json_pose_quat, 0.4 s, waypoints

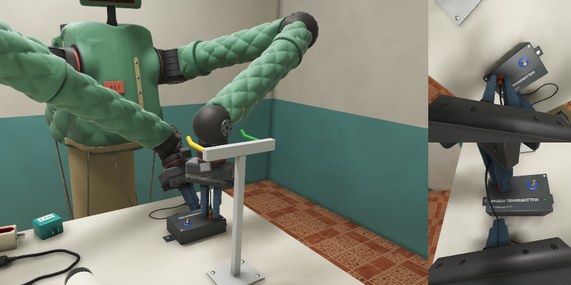R 641 -39 820, 62 6 -78, 9 -100 0, 0. L 718 -51 852, 0 0 -100, -86 -51 0, 16. Camera 1289 -500 1220, -75 60 -27, 62 79 2
{"right": {"position": [0.641, -0.039, 0.820], "rotation": [0.015, -0.942, -0.043, -0.331], "gripper": 0.000}, "left": {"position": [0.718, -0.051, 0.852], "rotation": [0.001, -0.870, 0.493, 0.000], "gripper": 0.016}}

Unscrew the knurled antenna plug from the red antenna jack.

{"left": {"position": [0.718, -0.051, 0.853], "rotation": [0.000, -0.630, 0.777, 0.001], "gripper": 0.008}}
